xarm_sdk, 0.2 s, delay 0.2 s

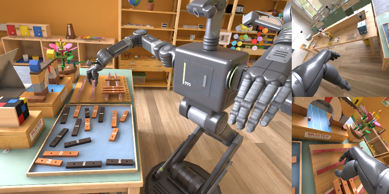R 313 -604 111, -1 0 -100, 25 -97 0, 17, tips 15 24 124, 15 69 125, 7 43 74, -10 40 66, -22 39 60. L 415 341 403, 0 0 -100, -100 0 0, 96, tips 15 12 123, 21 -106 124, 4 -106 125, -13 -107 122, -28 -104 102. Base. Camera 805 450 586, -60 -67 -44, -76 65 7
right.set_servo_cartesian([313.2, -603.6, 110.9, 179.9, 0.5, 14.2])
right.set_gripper_position(149)
right.move_thumb(14.8, 24.2, 124.5)
right.move_index(15.3, 68.7, 125.0)
right.move_middle(6.7, 43.3, 74.0)
right.move_ring(-10.2, 40.2, 65.8)
right.move_little(-21.6, 39.0, 59.6)
left.set_servo_cartesian([414.7, 340.9, 403.1, 179.9, 0.0, -89.9])
left.set_gripper_position(850)
left.move_thumb(15.1, 12.0, 123.1)
left.move_index(21.1, -105.7, 124.2)
left.move_middle(4.0, -106.2, 125.3)
left.move_ring(-12.5, -106.9, 121.5)
left.move_little(-28.1, -104.4, 102.2)
base.move(0.0, 0.0, 0.0)

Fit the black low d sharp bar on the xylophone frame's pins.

right.set_servo_cartesian([354.6, -520.2, 110.5, 180.2, 0.4, 32.3])
right.set_gripper_position(151)
right.move_thumb(15.0, 23.4, 124.5)
right.move_index(15.2, 68.5, 125.0)
right.move_middle(6.6, 43.1, 74.0)
right.move_ring(-10.2, 40.2, 65.9)
right.move_little(-21.3, 39.1, 59.6)
left.set_servo_cartesian([414.8, 341.0, 403.0, 180.0, 0.0, -89.9])
base.move(0.0, 0.1, 0.0)
